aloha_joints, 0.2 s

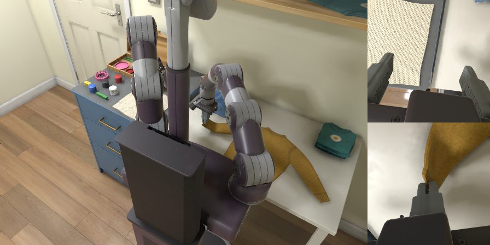R joints -43 52 12 71 0 45 54, 428 151 829, 1 0 -100, -19 -98 0, 2. L joints 40 1 16 115 25 35 -63, 374 383 1014, 34 -3 -94, -8 -100 0, 94. Torso joints 660. Base. Camera -496 -272 1751, 63 37 -68, 51 -86 0
[0.699, 0.025, 0.287, 2.001, 0.431, 0.616, -1.107, 1.00, -0.746, 0.903, 0.213, 1.242, -0.006, 0.777, 0.939, 0.03, 0.660, 0.000, 0.000, 0.000]

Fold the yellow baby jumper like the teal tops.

[0.699, 0.026, 0.287, 2.001, 0.431, 0.615, -1.107, 1.00, -0.744, 0.895, 0.211, 1.246, -0.008, 0.789, 0.938, 0.01, 0.660, 0.000, 0.000, 0.000]
